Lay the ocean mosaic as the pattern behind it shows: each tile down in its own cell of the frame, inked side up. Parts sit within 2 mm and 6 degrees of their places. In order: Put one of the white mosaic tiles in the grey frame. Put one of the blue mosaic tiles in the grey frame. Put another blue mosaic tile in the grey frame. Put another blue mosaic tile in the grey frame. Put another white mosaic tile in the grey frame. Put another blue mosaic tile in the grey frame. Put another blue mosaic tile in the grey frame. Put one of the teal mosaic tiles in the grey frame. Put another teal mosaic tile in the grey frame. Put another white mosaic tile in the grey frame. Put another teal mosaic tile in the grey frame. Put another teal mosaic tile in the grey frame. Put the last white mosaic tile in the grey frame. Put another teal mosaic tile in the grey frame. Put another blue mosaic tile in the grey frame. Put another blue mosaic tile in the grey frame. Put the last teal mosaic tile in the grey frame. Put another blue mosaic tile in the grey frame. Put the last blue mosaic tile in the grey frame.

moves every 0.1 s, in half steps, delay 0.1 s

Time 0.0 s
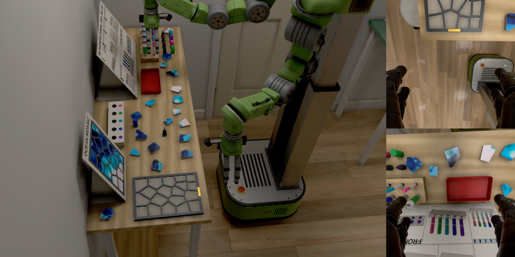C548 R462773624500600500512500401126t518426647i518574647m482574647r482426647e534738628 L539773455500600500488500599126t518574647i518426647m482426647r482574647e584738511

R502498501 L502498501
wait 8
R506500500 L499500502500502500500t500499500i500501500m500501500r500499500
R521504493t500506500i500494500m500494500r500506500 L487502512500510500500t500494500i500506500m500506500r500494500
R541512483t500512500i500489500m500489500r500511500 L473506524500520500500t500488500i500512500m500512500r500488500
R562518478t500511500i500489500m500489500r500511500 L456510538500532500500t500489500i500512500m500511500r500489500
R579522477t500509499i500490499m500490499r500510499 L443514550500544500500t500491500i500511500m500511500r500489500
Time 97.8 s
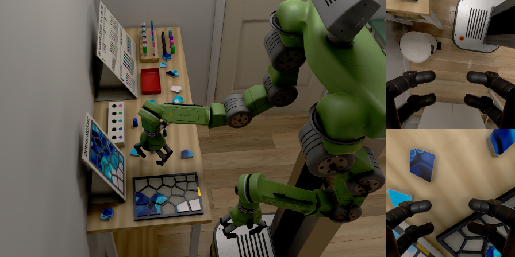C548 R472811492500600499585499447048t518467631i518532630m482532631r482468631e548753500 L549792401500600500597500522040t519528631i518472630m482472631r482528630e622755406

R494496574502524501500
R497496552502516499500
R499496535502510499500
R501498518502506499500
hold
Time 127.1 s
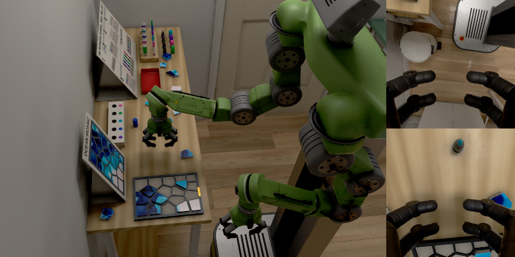C548 R477807507501600499600499495033t518475631i518524630m482524631r482475630e553754503 L549792401500600500597500522040t519528631i518472630m482472631r482528630e622755406

R504496604502552501500
R513496604502552499500
R520498602502554499500
R526502599502552501500
R526506584502544501500
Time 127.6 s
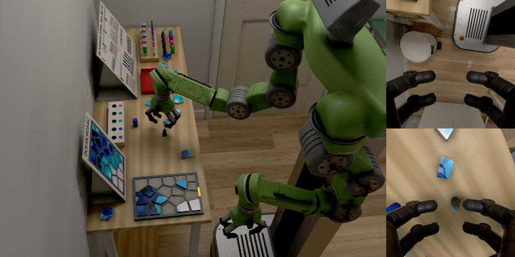C548 R480807535500600500586500449033t518475631i518524630m482524631r482475630e553754510 L549792401500600500597500522040t519528631i518472630m482472631r482528630e622755406

R525508564500534500500
R516510539500524500500
R512514522502516499500
hold
R502502501
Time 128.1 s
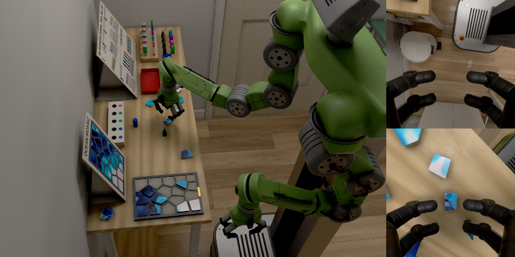C548 R484810545500600500574500433033t518475631i518524630m482524631r482475630e554755513 L549792401500600500597500522040t519528631i518472630m482472631r482528630e622755406

hold
hold
R499512498
R499526496
R497536497
R499540496
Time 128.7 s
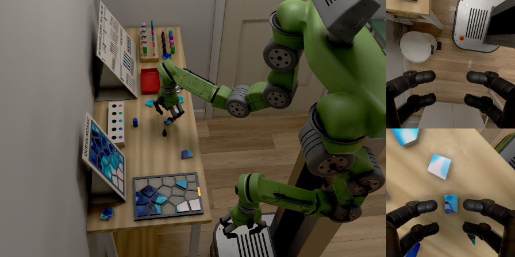C548 R484814545500600500574500433033t518475631i518524630m482524631r482475630e553757513 L549792401500600500598500522040t519528631i518472630m482472631r482528630e622755406

R499536498
R502530499
R502520499
R502512499
hold
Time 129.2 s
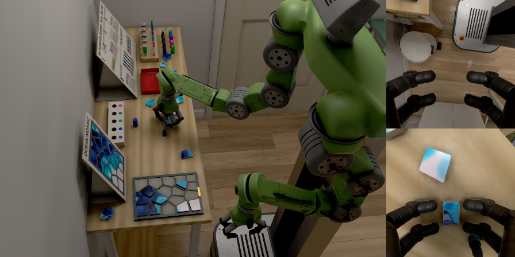C548 R483822545500600500574500433033t518475631i518524630m482524631r482475630e553758513 L549792401500600500598500522040t519528631i518472630m482472631r482528630e622755406

R502500499
hold
Rt500507500i500495500m500495500r500505500
hold
Ri500495500m500495500
Ri500495500m500495500r500505500
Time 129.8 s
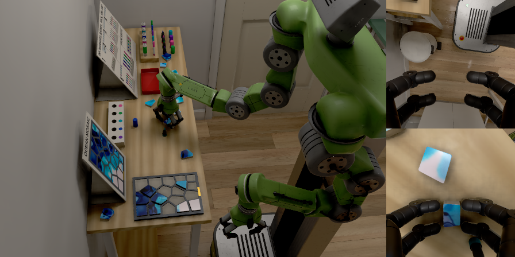C548 R483822545500600500574500433023t518482631i518520630m482520631r482479630e554758513 L549792401500600500597500522040t519528631i518472630m482472631r482528630e622755406

Rt500501499i500495500m500495500r500505500
Rt500502499i500495500m500495500
Rt500499499i500499499m500498499r500501499
Rt500501498i500496497m500495496r500505497
Rm500495497
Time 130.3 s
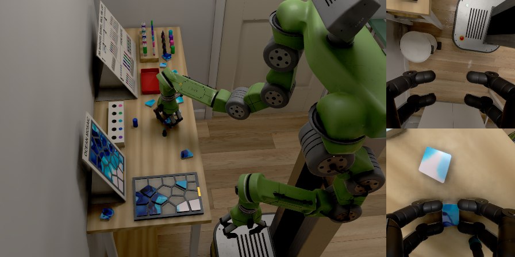C548 R483822545500600500574500433019t518482630i518517630m482517631r482482631e554758513 L549792401500600500598500522040t519528631i518472630m482472631r482528630e622755406

hold
hold
R502498499t500503499i500495498m500494497r500506498
R502494499m500493497r500507497
R502484499i500494497m500492496r500508497
R500472500t500504499i500493497m500491496r500509496
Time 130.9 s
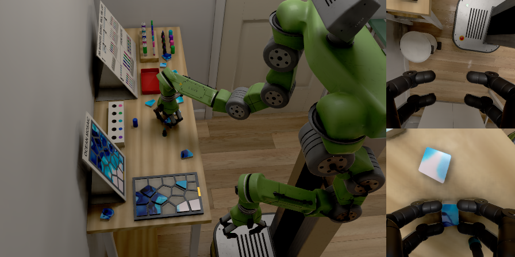C548 R484822545500600500574500433018t518482630i518516630m482517630r482482630e554758513 L549792401500600500597500522040t519528631i518472630m482472631r482528630e622755406

R500452500
R500436494500502500500
R493430475500508500500
R485434452499514498500
R477452427499520498500
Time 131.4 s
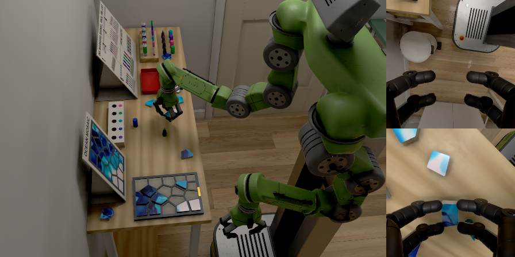C548 R482808541499600500571501430018t518482630i518516630m482517630r482482630e553755512 L549792401500600500597500522040t519528631i518472630m482472631r482528630e622755406

R473472406499522498500
R477486394500522500500
R483492393498524501500
R493496392498524501500
R501498392498524501500
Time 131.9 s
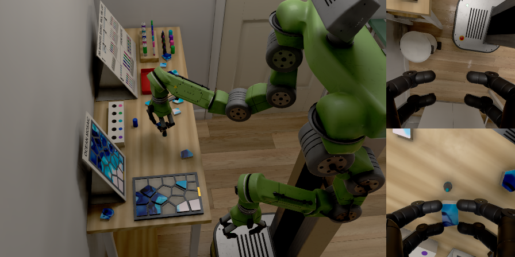C548 R476802516500600501555500417018t518482630i518516630m482517630r482482630e551755505 L549792401500600500598500522040t519528631i518472630m482472631r482528630e622755406

R512500394498522501500
R522500395498522501500
R536498400498524501500
R547500403498524501500
R559502410498524499500
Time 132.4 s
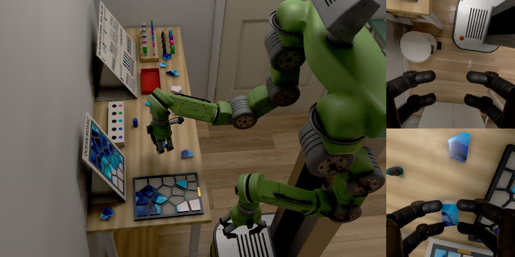C548 R482802489500600501536501407018t518482630i518516630m482517630r482482630e557758498 L549792401500600500598500522040t519528631i518472630m482472631r482528630e622755406

R568506420498522499500
R564510438498520501500
R556516452498516501500
R538520472498512499500
R523520486
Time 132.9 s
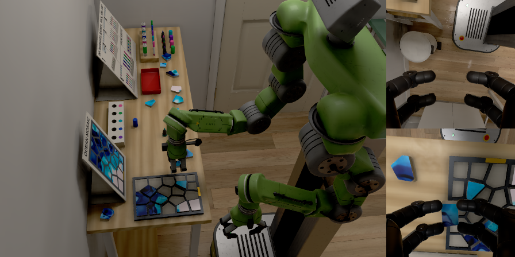C548 R497805471499600501519501402018t518482630i518516630m482517630r482482630e567761498 L550792401500600500597500522040t519528631i518472630m482472631r482528630e622755406

R509512496499504498500
R504504499
R500498500498500501500
hold
hold
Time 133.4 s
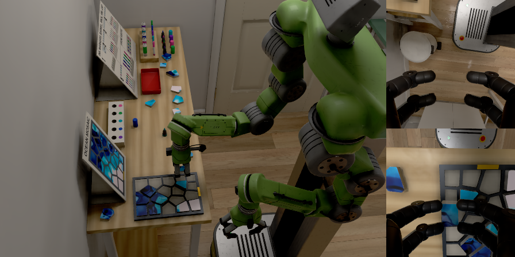C548 R499807470500600500517500401018t518482630i518516630m482517630r482482630e568762498 L549792401500600500597500522040t519528631i518472630m482472631r482528630e622755406

R502514499500502500500
R504530499502504499500
R506540498502506499500
R504540499
R502534499
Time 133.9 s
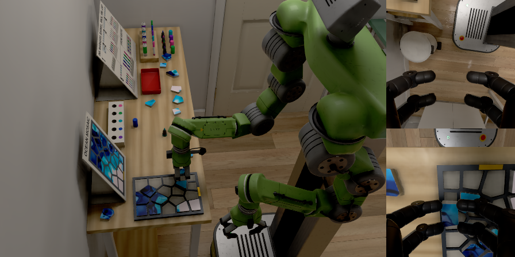C548 R499813470501600501514501401018t518482630i518516630m482517630r482482630e569764498 L549792401500600500598500522040t519528631i518472630m482472631r482528630e622755406

R502528499
R502518501
R501512502
R501506502
R500506500t500503499i500495498m500493497r500507497
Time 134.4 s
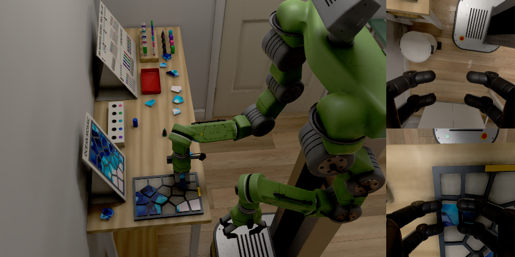C548 R499819470500600501514500401018t518482630i518516630m482517630r482482630e570765499 L549792401500600500598500522040t519528631i518472630m482472631r482528630e622755406

Rt500501499i500498499m500498499r500503499
R502500499t500499500i500501500m500501500r500499500
Rt500498500i500502500m500502500
Rt500498500i500503500m500503500r500497500
Rt500497500i500503500m500503500r500497500
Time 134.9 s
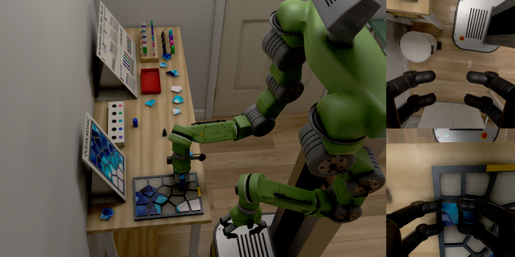C548 R499820469500600500514500401020t518481631i518517630m482517630r482482630e570765499 L549792401500600500598500522040t519528631i518472630m482472631r482528630e622755406

Ri500503500m500503500
Rm500503501
Rm500503501
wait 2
R500494500m500502501
R500486500
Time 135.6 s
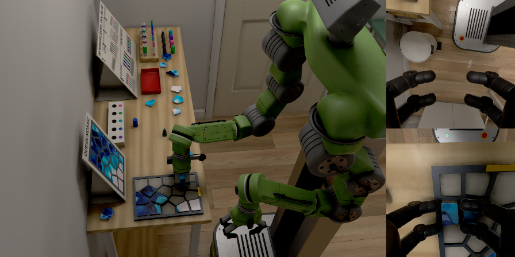C548 R499820469500600500514500401026t518478630i518520630m482521630r482479630e570765499 L549792401500600500598500522040t519528631i518472630m482472631r482528630e622755406

R501474502i500501500
R499466502500502500500t501501500i500500501m500499500
R483462513500506500500i500501501
R464462528500508500500
R444470548500512500500
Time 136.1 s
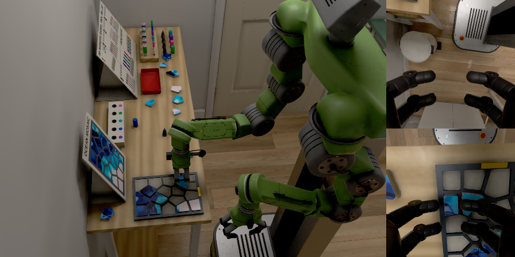C548 R497812471500600500511500401026t519479630i518520631m482521631r482479630e566763498 L550792401500600500597500522040t519528631i518472630m482472631r482528630e622755406

R434480563500514500500
R433488575500516500500
R441492583502516499500
R455494590502516501500
R467496595501514502500
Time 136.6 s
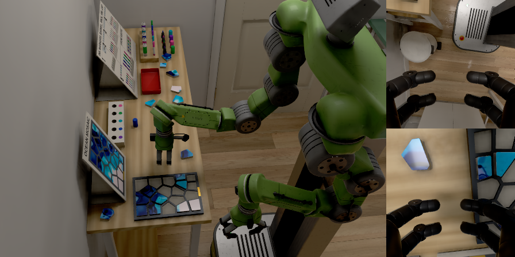C548 R481808490501600500498500400026t519479630i518521631m482521631r482479630e554760500 L549792401500600500597500522040t519528631i518472630m482472631r482528630e622755406

R479496601501516502500
R489496602502516501500
R499496601502516499500
R510496601502514499500
R518496601502514501500
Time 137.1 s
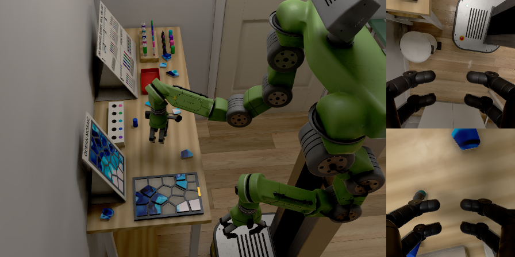C548 R477807516501600499483499401026t519479630i518521631m482521631r482479630e551759507 L549792401500600500597500522040t519528631i518472630m482472631r482528630e622755406

R524496599502516501500
R530496598502516499500
R533498597502516499500
R539500595502516499500
R541502593502514499500
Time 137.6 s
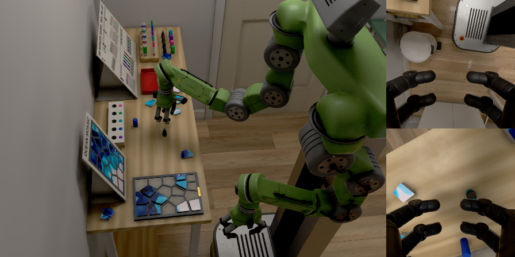C548 R484807543500600500470500405026t519479630i518521631m482521631r482479630e553759513 L549792401500600500597500522040t519528631i518472630m482472631r482528630e622755406

R539504579502512499500
R533508562502510499500
R523512542502508499500
R515512525502506499500
hold
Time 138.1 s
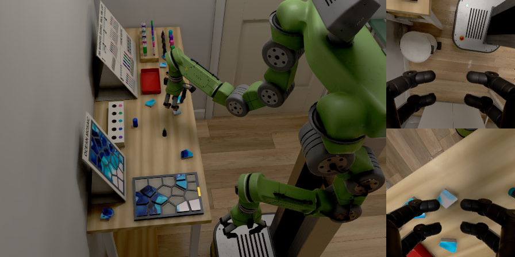C548 R492809560500600500461500408026t519479630i518521631m482521631r482479630e555759518 L549792401500600500597500522040t519528631i518472630m482472631r482528630e622755406

R502502501
hold
hold
R500510500
R500526500499498502500
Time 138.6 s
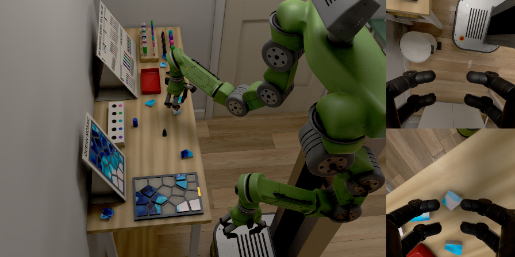C548 R492810561500600501460501408026t519479630i518521631m482521631r482479630e555759518 L549792401500600500598500522040t519528631i518472630m482472631r482528630e622755406

R500538500
R499540498500498500500
R501536498
R501530498
R502518499
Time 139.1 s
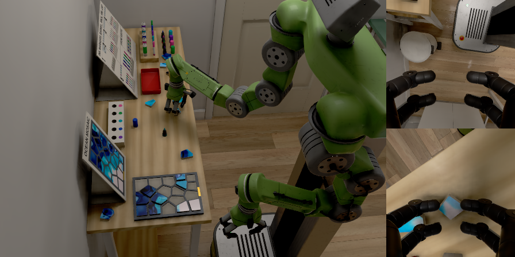C548 R492820561501600500461500408026t519479630i518521631m482521631r482479630e555761517 L549792401500600500598500522040t519528631i518472630m482472631r482528630e622755406

R502510499
R502504499
hold
hold
Rt500503500i500497500m500497500r500502500
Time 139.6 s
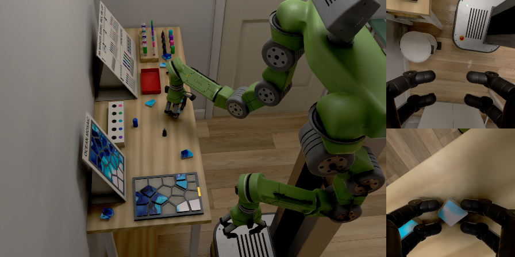C548 R492822561500600500461500408026t519479630i518521631m482521631r482479630e555762517 L549792401500600500597500522040t519528631i518472630m482472631r482528630e622755406

Rt500505500i500495500m500495500r500505500
Ri500495500m500495500
Rt500503500i500495500m500495500r500505500
Rt500503500i500495500m500495500r500505500
Ri500495500m500495500r500505500
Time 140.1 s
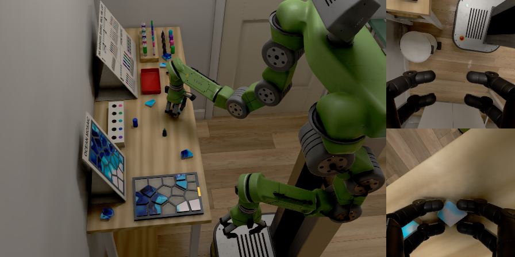C548 R492822561500600500461500408013t519485631i518514631m482514631r482485630e555762517 L549792401500600500597500522040t519528631i518472630m482472631r482528630e622755406

Rt500503500i500495500m500495500r500505500
Rt500499500i500499500m500499500r500501500
Rt500501498i500495497m500496497r500504497
Rt500504497i500492495m500493495r500508495
Rt500506497i500490494m500490494r500510494
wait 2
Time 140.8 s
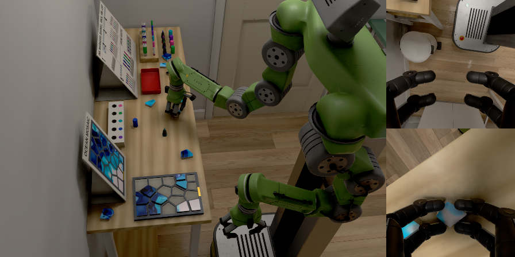C548 R492822561500600500461500408011t519485630i518513631m482512631r482486631e555762517 L549792401500600500597500522040t519528631i518472630m482472631r482528630e622755406

R502496499
R502494499501500502500m500491495
R500484500
R499472498500498500500
R496452491500490500500
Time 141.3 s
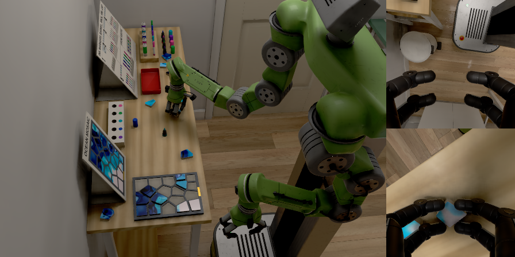C548 R492820561499600500462500408011t519485631i518513631m482512631r482486631e555761517 L549792401500600500597500522040t519528631i518472630m482472631r482528630e622755406

R492438477500482500500
R481432451500476500500
R468438426500472500500e489478482 Le500502500
R464454408499470498500
R463470398499468498500
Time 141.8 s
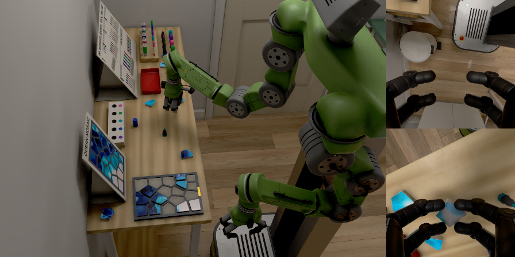C548 R487805549499600501480500402011t519486631i518513631m482512631r482486631e554757513 L550792401500600500597500522040t519528631i518472630m482472631r482528630e622755406

R467484395500468500500
R470490392498470501500
R476496391498470501500
R482498391498470501500
R492498389498470501500
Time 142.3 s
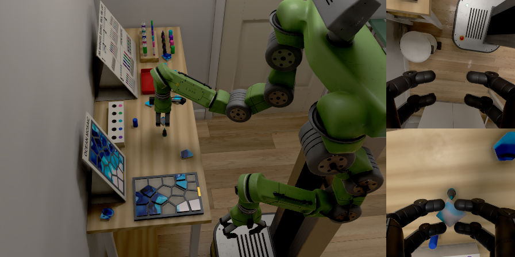C548 R478802521500600501508501400011t519486631i518513631m482512631r482486631e552757506 L549792401500600500598500522040t519528631i518472630m482472631r482528630e622756406

R500498388498470501500
R511500390498468501500
R522500393498468501500
R537498395498470501500
R549498401498470501500
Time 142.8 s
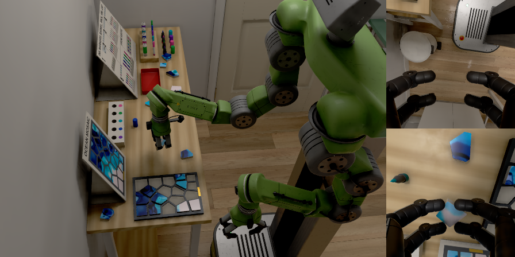C548 R480802492500600501536501407011t519486631i518513631m482512631r482486631e556758499 L549792401500600500598500522040t519528631i518472630m482472631r482528630e622756406

R561500408498470501500
R571500415498470499500
R582502425499470498500
R586506434499470498500
R580512450498474499500
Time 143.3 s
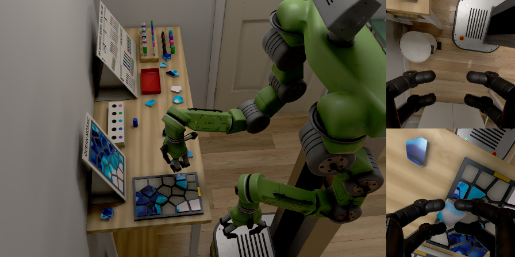C548 R498802469499600501560501420011t519486631i518513631m482512631r482486631e568759498 L549792401500600500597500522040t519528631i518472630m482472631r482528630e622756406

R565516464498478499500
R544520480498484499500
R526520489498490499500
R512514497
R503504497500498500500
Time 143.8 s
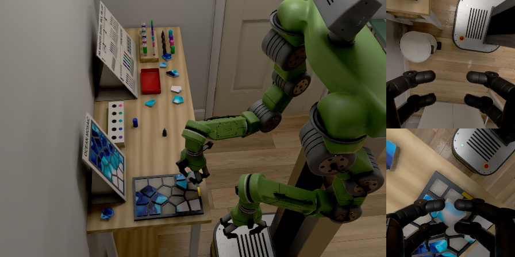C548 R511807462500600500572500430011t519486631i518513631m482512631r482486631e575761501 L550792401500600500597500522040t519528631i518472630m482472631r482528630e622756406

R500500500
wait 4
R501500502
hold
hold
hold
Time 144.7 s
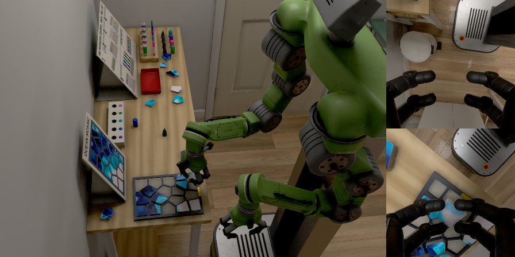C548 R511807462500600500572500431011t519486631i518513631m482512631r482486631e575761501 L549792401500600500598500522040t519528631i518472630m482472631r482528630e622756406

R501512498500502500500
R501528498
R501538498500502500500
R501540498500502500500
R501536498
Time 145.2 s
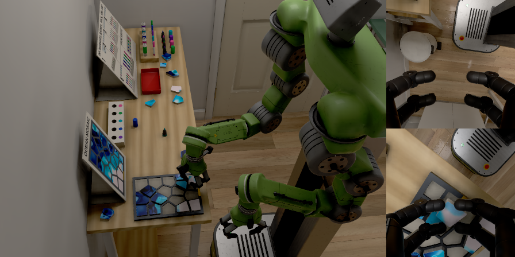C548 R511814461500600501571500429011t519486631i518513631m482512631r482486631e575763501 L549792401500600500598500522040t519528631i518472630m482472631r482528630e622756406

R500528500
R501518502
R501512502
R502508501
R502506499t499504497i500492496m500493497r500508496
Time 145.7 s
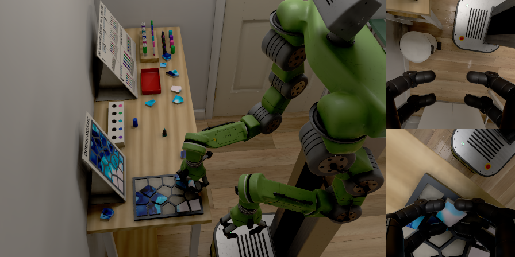C548 R511819461500600500571500429011t519486631i518513631m482512631r482486631e576764501 L549792401500600500597500522040t519528631i518472630m482472631r482528630e622756406

R500502500t500501499i500497499m500498499r500503499
Rt500499500i500501500m500501500r500499500
Rt500499500r500498500
Rt500498500i500502499m500502499r500497500
Rt500497500i500503500m500503500r500496501
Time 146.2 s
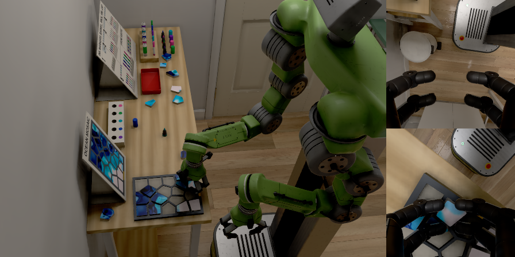C548 R511820461500600500571500429013t519484630i518514631m482513631r482485630e576764501 L549792401500600500597500522040t519528631i518472630m482472631r482528630e622756406

hold
Rt500499500r500496501
hold
R501494502r500497501
R501486502
R500476500i500502500m500502500r500500501
R498468501t500498500i500504500m500504500r500499500
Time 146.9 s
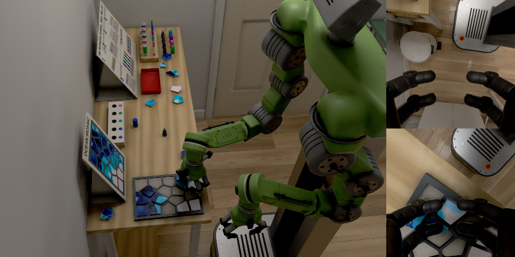C548 R511818461500600500571500429018t519482630i518516631m482516631r482481631e576764501 L549792401500600500598500522040t519528631i518472630m482472631r482528630e622756406

R478460512500498500500t500492501i500509500m500509500r500494500
R455460524500496500500t500487500i500513499m500514500r500488499
R432470540500494500500t500488501i500512500m500512500r500489500
R418480557500494500500t500493500i500508500
R415488572500494500500
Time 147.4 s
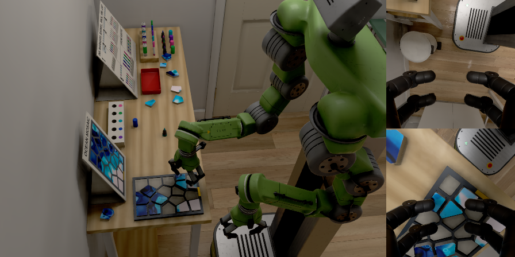C548 R500809468500600500573500432045t519469631i518530631m482530631r482470631e567761498 L550792401500600500598500522040t519528631i518472630m482472631r482528630e622756406

R420494581502492499500
R430496588502492501500
R440496594501494502500
R452496601501494502500
R464496607502492501500
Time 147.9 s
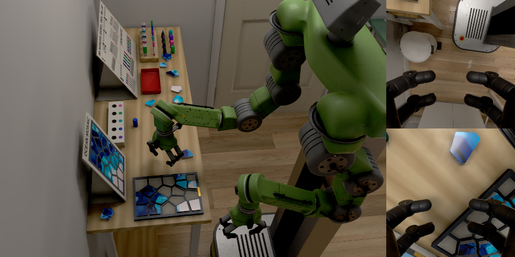C548 R481808490501600499577499436049t519468631i518532631m482532631r482469631e555758500 L549792401500600500598500522040t519528631i518472630m482472631r482528630e622756406

R477496609502492501500
R486496611502492501500
R496496611502494501500
R503496613502494501500
R513498612502492501500
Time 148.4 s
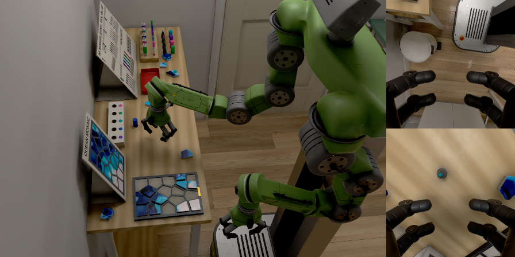C548 R476807519500600500581500442049t519468631i518532631m482532631r482469631e551756508 L549792401500600500597500522040t519528631i518472630m482472631r482528630e622756406

R518498611502492499500
R522496610502494499500
R526496609500494500500
R532498607501492502500
R536498606502492501500
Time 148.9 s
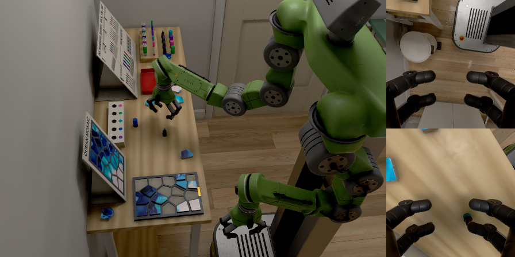C548 R481807549500600499585499447049t519468631i518532631m482532631r482469631e550754517 L549792401500600500598500522040t519528631i518472630m482472631r482528630e622756406

R540500605504494499500
R541502601502494499500
R537504587502494499500
R531508571502494499500
R523512548
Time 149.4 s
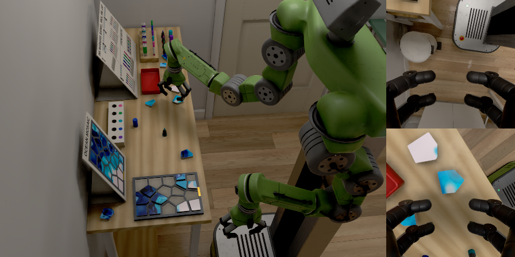C548 R491808575500600499588500453049t519468631i518532631m482532631r482469631e549752527 L549792401500600500597500522040t519528631i518472630m482472631r482528630e622756406

R513512528
R507506513
hold
hold
hold
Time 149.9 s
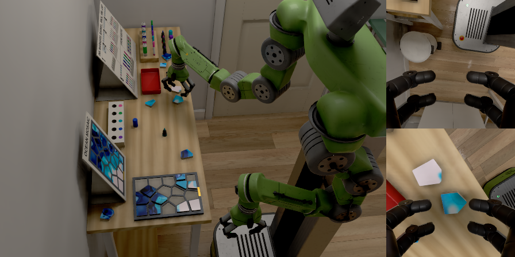C548 R493810581500600500589500454049t519468631i518532631m482532631r482469631e549752528 L549792401500600500597500522040t519528631i518472630m482472631r482528630e622756406

R501498498500498500500
R501500498
R501512498
R501526496501498502500
R501536496
